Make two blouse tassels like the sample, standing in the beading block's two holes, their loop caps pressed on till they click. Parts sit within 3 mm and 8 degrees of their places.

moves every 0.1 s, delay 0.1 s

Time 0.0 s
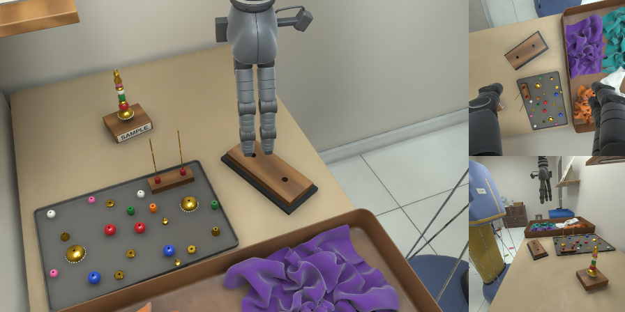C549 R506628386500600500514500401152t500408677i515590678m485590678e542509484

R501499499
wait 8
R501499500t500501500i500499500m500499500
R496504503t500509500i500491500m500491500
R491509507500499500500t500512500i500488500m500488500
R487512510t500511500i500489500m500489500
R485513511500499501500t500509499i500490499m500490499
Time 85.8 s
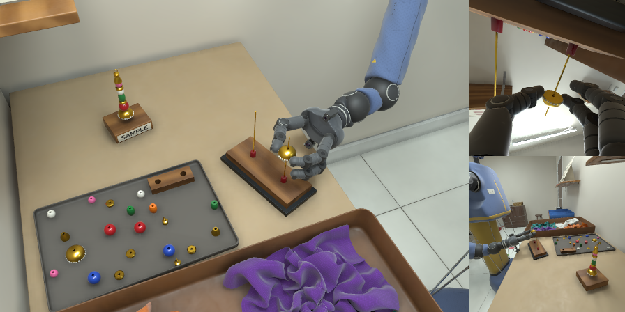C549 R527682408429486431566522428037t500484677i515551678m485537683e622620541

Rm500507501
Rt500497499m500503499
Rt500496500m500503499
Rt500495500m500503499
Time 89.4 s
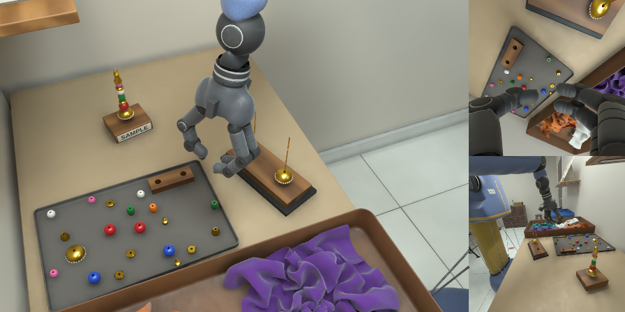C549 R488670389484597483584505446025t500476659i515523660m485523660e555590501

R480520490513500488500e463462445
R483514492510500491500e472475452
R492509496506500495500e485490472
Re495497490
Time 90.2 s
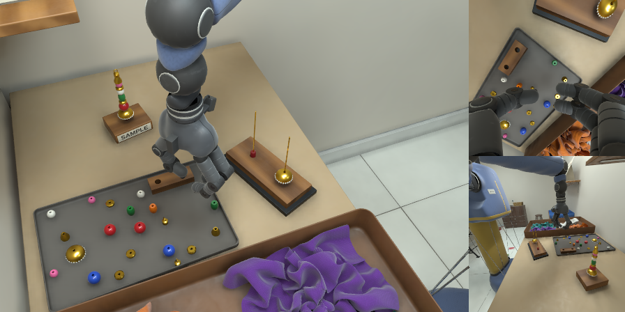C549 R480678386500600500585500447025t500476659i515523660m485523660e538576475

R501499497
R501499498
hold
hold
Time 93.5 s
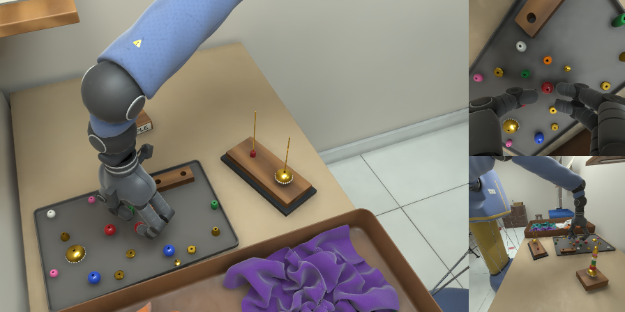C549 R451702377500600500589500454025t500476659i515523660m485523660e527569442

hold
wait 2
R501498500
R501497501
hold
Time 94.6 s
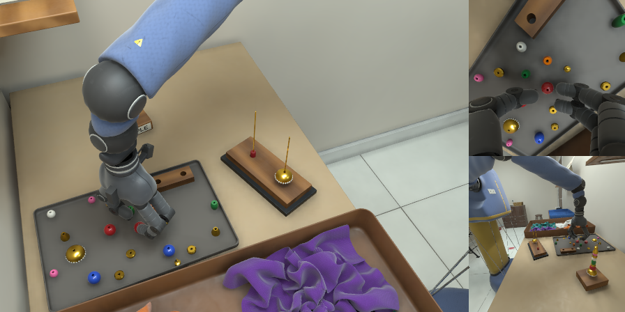C549 R451702377500600500589500454025t500476659i515523660m485523660e527569443

R501510501
R501512500
R501512499
R501511499
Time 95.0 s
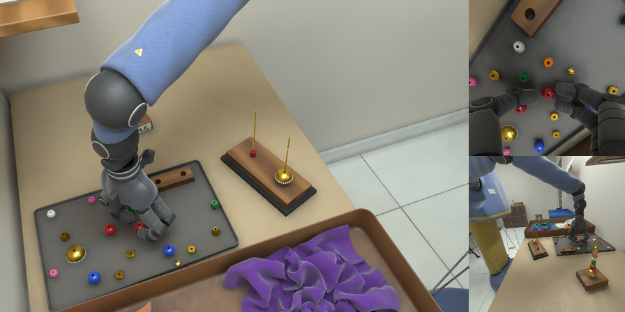C549 R451707378500600500589500454025t500476659i515523660m485523660e527572442

R501507499
R502502499
hold
hold
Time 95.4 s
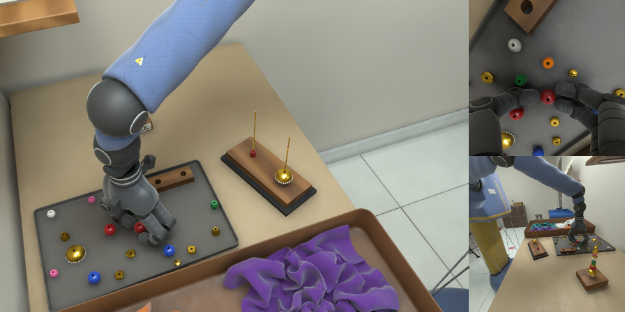C549 R451710377500600500589500454025t500476659i515523660m485523660e526574442

hold
Rt500505500i500495500m500495500
hold
Rt500505500i500495500m500495500
Rt500503500i500495500m500495500
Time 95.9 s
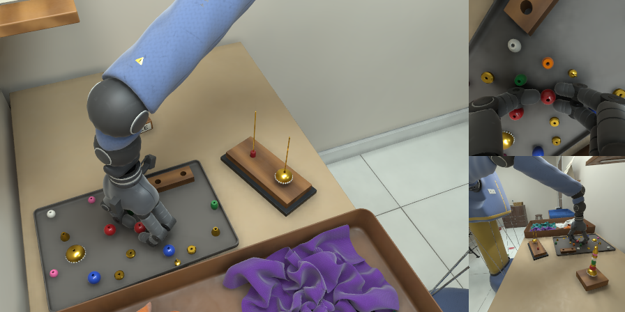C549 R451710377500600500589500454019t500479659i515520660m485520660e526574442

Rt500498500i500495500m500499500
Rt500499499i500499499m500499499
Rt500501498m500499499
Ri500501499
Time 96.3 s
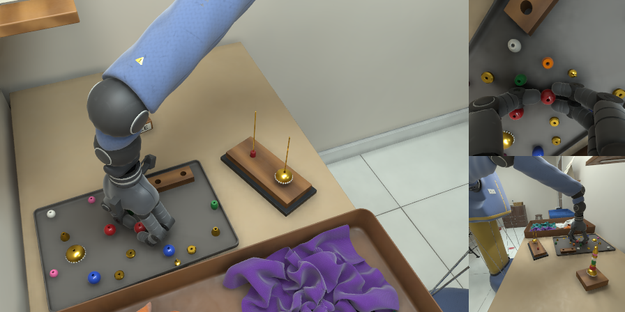C549 R452710377500600500589500454016t500478659i515517660m485518660e526574442

R501493499t500503499i500499500m500498500
R501484499e500491497
R506476499
R515472497m500498499
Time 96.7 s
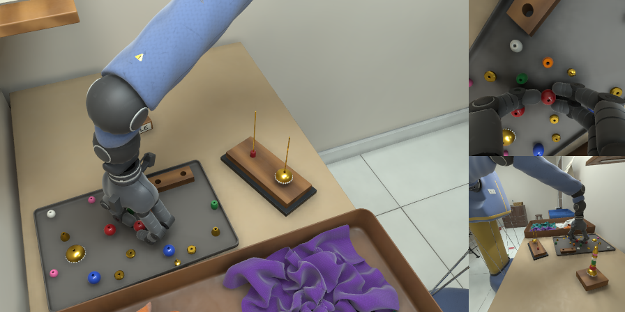C549 R451707377500600500589500454015t500480658i515518660m485518660e527572442

R525472496
R534474496
R539475498
R542475502500499499500i500498499e510484523
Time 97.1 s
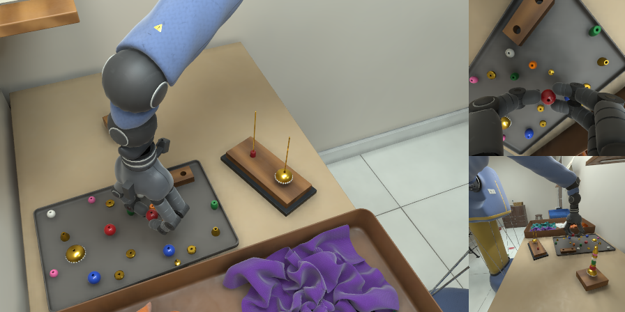C549 R461695376499600500589501454015t500480658i515518660m485518660e530563450

R544476507500498499500m500498499e512483525
R545476511500498499500
R545477516
R545478520500498498500
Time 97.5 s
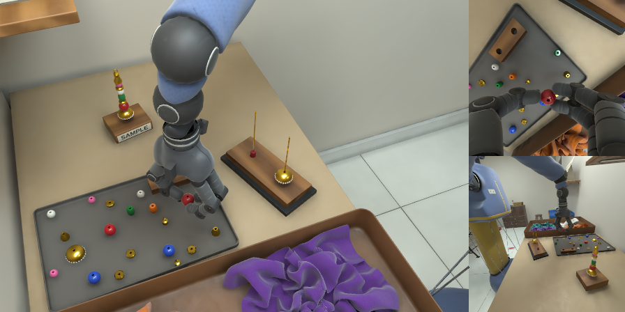C549 R483684381498600500590502456015t500480658i515517660m485517660e538554468

R545478522e520488534
R545478522500498499500e522487534
R546478522e523490533
R546478523501498499500e524492533
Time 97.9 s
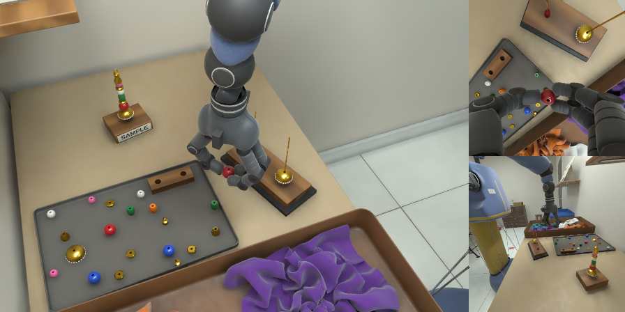C549 R500675389499600500591501459015t500480658i515517660m485517660e545549480

R545478523e525493533
R543479521500498498500e526494532
R538482518e523495526
R529487514
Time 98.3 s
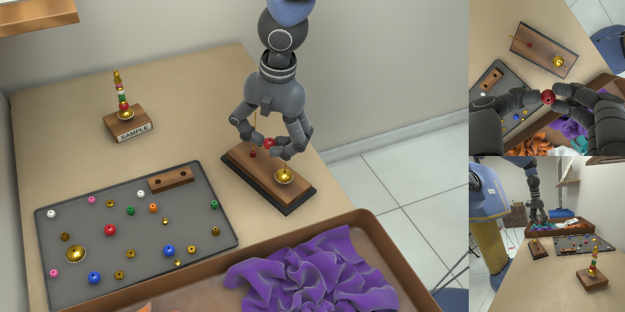C549 R521665401499600500592501461015t500480658i515517660m485517660e559544498

R517491508
R507496503501499499500
hold
hold
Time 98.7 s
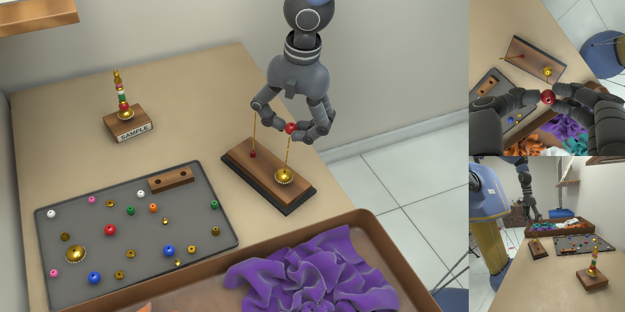C549 R527662404499600500593501462015t500480658i515517660m485517660e562544501

hold
R502502502
R503506504
R502508504
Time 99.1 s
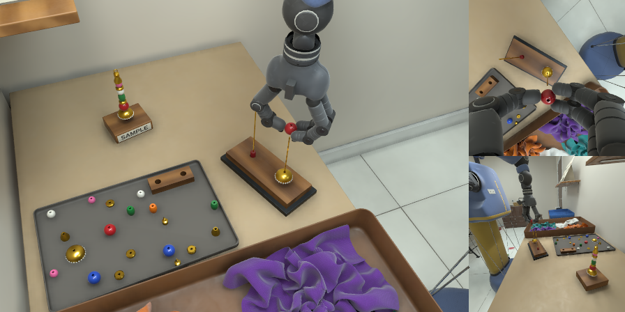C549 R527664405500600500593500462015t500480658i515517660m485517660e562545501

R501507503
R501504501500500501500
R501503499
R502503498
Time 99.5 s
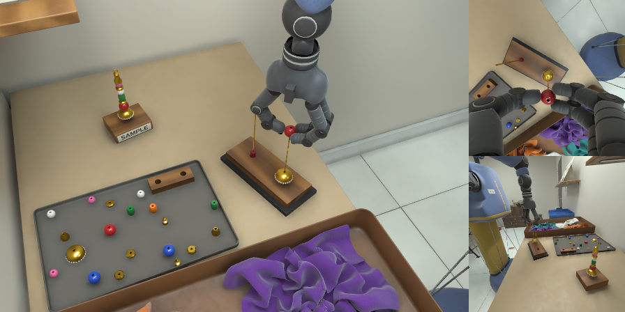C549 R527667406499600500593501462015t500480658i515517660m485517660e562547502

R501503499
R501504499
R501506499
R501512499
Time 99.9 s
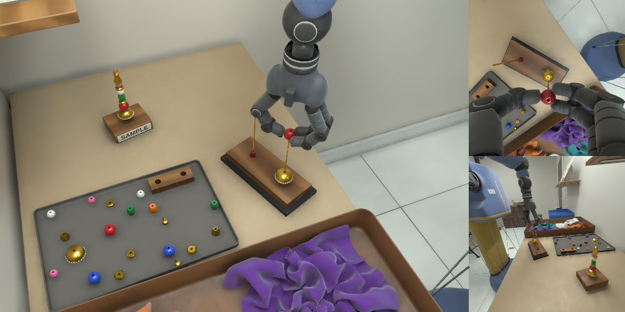C549 R528669406499600500593501462015t500480658i515517660m485517660e562548502

R501517499e497509500
R501523499e495513499
R501527499e494517499
R501529499e494518499
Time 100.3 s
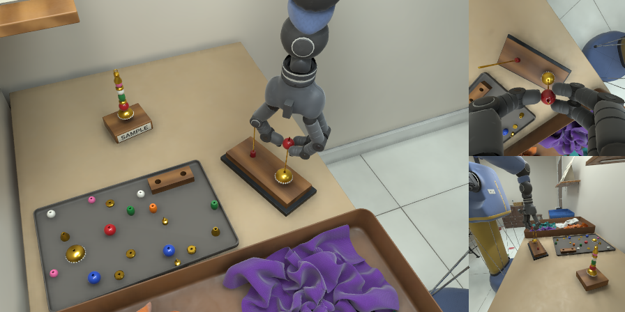C549 R528677406499600500593501463015t500480658i515517660m485517660e560551501

R501529500e495518500
R502524500e497516502
R502519499e497513500
R501510499
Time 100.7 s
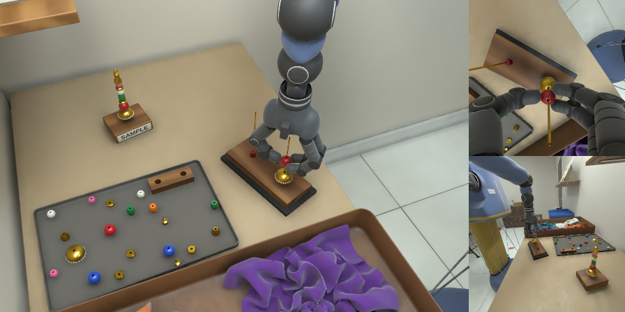C549 R528690406499600500593501462015t500480658i515517660m485517660e556558499

hold
hold
hold
Rt500501500
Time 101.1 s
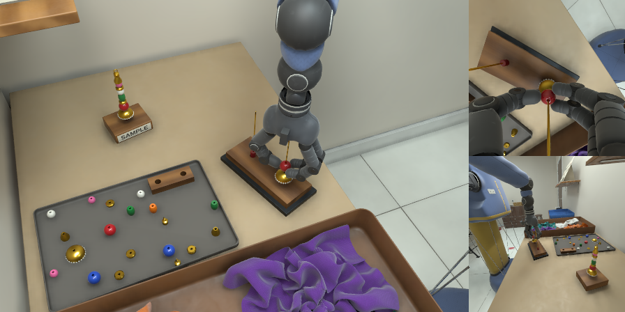C549 R528693406499600500593501462015t500480658i515517660m485517660e556560499

Ri500499500m500499500
Rt500499500i500501500m500501500
Rt500498500i500503500m500502500
Rt500497500i500503500m500503500
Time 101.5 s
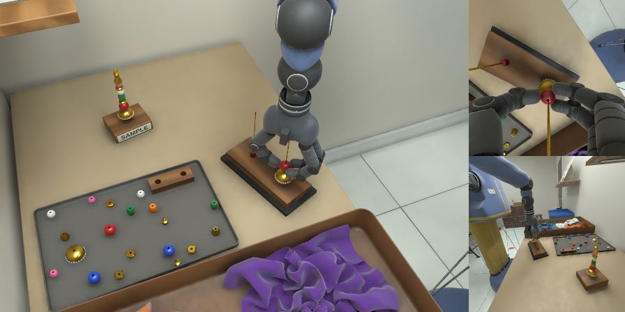C549 R528693406499600500593501462017t500479659i515518660m485518660e556560499

hold
Rt500499500i500502500m500503500
hold
R501497499m500501500
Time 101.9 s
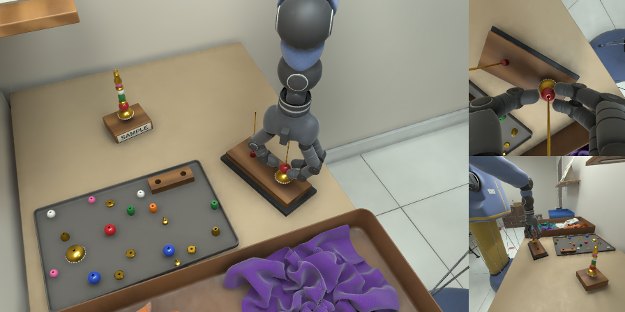C549 R528693406499600500593501462021t500477659i515520660m485521660e556560499

R501489499
R501478499
R502467499
R502460500e511480507
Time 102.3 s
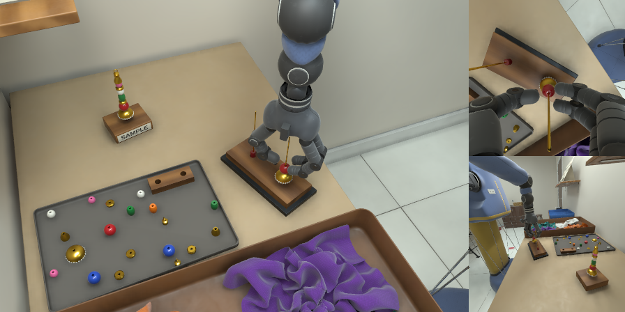C549 R527686406499600500593501462022t500477659i515521660m485522660e558556501

R501457499e511478505
R500457498e510480504
R493461494e505481499
R483469490e497484491
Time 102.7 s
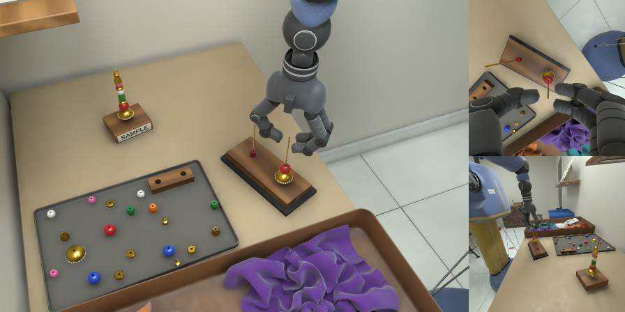C549 R527670406498600500593501462022t500477659i515521660m485522660e562548502

R471489482e485494481
R462508478e476504472
R458517476e473508469
R458518476e474510469
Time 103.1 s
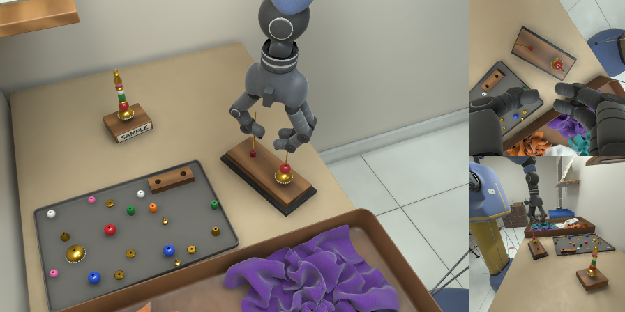C549 R515665399499600500593501462022t500477659i515521660m485522660e556544493

R459517476e475512468
R459517477e477513469
R458517476e477513466
R458518476e478514465
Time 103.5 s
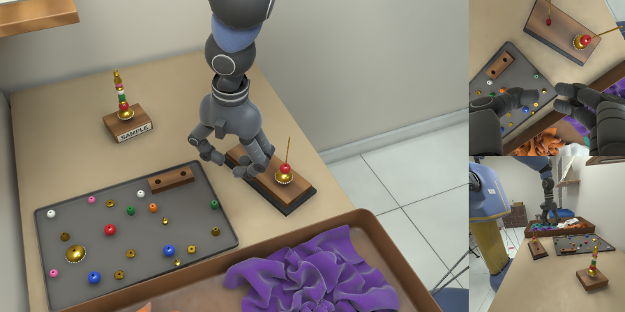C549 R496673389500600500593500462022t500477659i515521660m485522660e544548477

R458518476e479515464
R458517477e480517463
R458517477e481517461
R459518476e482519459
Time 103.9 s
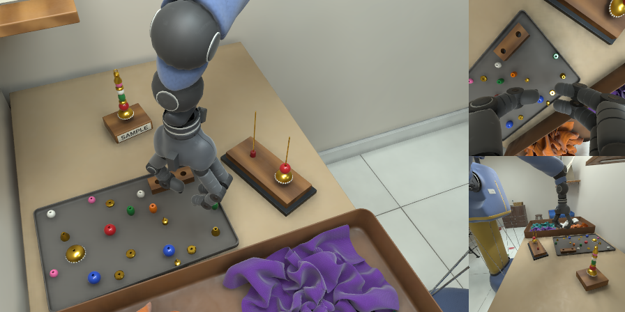C549 R475682377501600500593500462022t500477659i515521660m485522660e533555455

R458517476e483520457
R459518477500500501500e485521456
R463521480e487523458
R470524483
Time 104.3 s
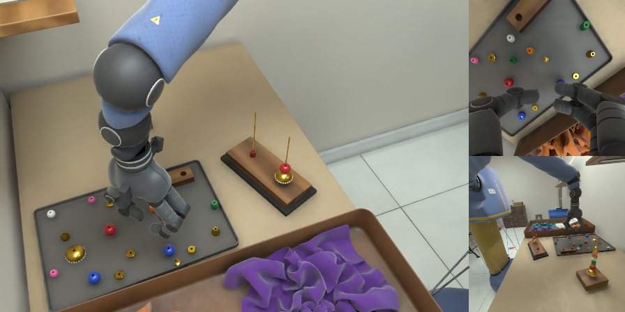C549 R458690368501600500593499462022t500477659i515521660m485522660e528561440

R482523490
R493520496
R499512499
hold
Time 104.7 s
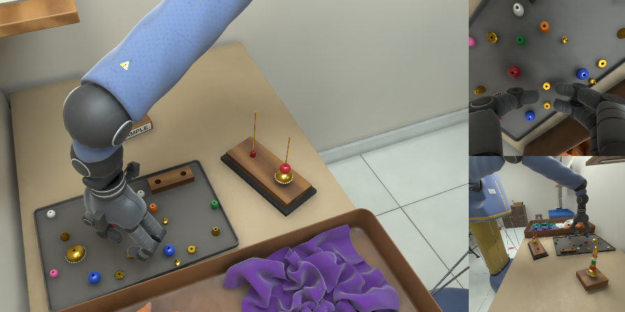C549 R449700363501600500593499462022t500477659i515521660m485522660e525569429

hold
hold
R500504501t500501500
R499509502t500503499i500498499m500497499
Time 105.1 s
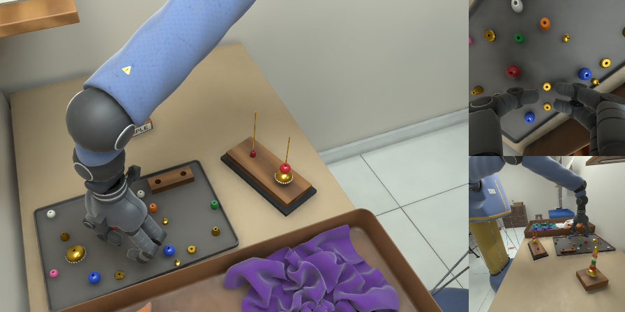C549 R449701363500600500593500462022t500477659i515521660m485522660e524570429

R500512501t500503500i500497500m500497500
R501512499t500504499i500497499m500497499
R501511499t500507497i500495498m500495498
R501509499t500500499i500499500m500499500
